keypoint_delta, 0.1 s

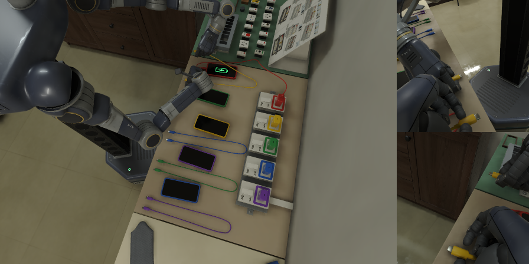R -89 924 633, -43 90 9, 20 0 98, 10, tips 18 29 106, 18 65 107, 7 43 74, -10 40 66, -21 39 59. L -39 867 755, -41 90 14, 31 0 95, 2, tips 19 -33 107, 18 -55 109, 7 -46 62, -10 -43 55, -22 -42 51. Base. Camera 920, -4 93 36, 100 4 0

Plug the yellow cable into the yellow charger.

R500503500501501504499501495t500500500i500500500m500500500r500500500l500500500 L500500500499500496501500505t500489493i503513492m500500500r500500500l501499499
